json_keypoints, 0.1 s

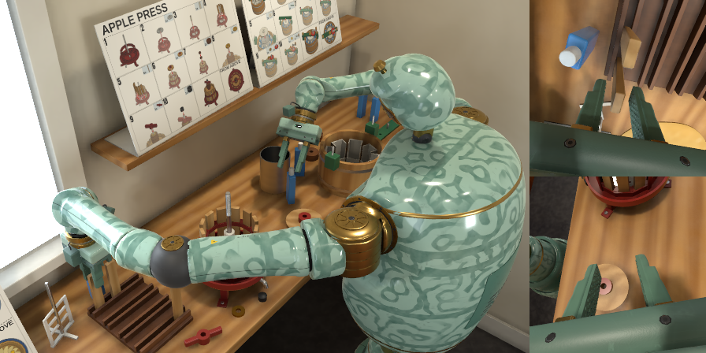R 442 -86 185, -17 64 -75, 96 27 1, 41. L 572 472 119, 0 0 -100, -100 -1 0, 28. Base. Camera -287 916 1057, 51 -63 -59, -77 -63 1
{"right": {"points": [462.3, -162.1, 274.9, 412.5, -94.0, 184.3, 470.8, -77.8, 184.7]}, "left": {"points": [571.1, 472.2, 238.6, 547.7, 472.0, 118.4, 595.6, 472.4, 118.7]}, "base": [0.0, 0.0, 0.000]}

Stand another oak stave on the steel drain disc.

{"right": {"points": [462.4, -162.2, 274.8, 412.6, -94.1, 184.2, 470.9, -77.9, 184.6]}, "left": {"points": [571.6, 472.3, 238.9, 562.2, 472.2, 118.9, 582.2, 472.4, 119.0]}, "base": [0.0, 0.1, 0.000]}
